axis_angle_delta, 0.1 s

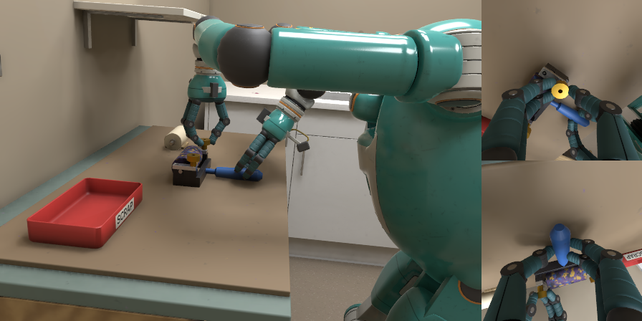R 399 91 34, 51 23 -83, -10 97 21, 18, tips 0 -19 145, 12 19 146, -12 15 145. L 505 40 79, -1 0 -100, -77 -64 0, 17, tips 0 17 145, 12 -17 146, -12 -17 146. Base. Camera 254 934 309, 17 -94 -29, -98 -20 7

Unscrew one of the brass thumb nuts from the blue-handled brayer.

right position: 0.0 0.0 0.0; rotation: 0.17 0.63 0.75 0.1; gripper: 0.3; thumb: 0.0 1.0 -0.4; index: 0.0 -1.2 -0.4; middle: 0.0 -0.4 -0.1
left position: 0.1 -0.1 0.0; rotation: 0.01 -0.01 1.00 30.0; gripper: 0.2; thumb: 0.0 -0.8 -0.3; index: 0.0 0.5 -0.1; middle: 0.0 0.7 -0.3
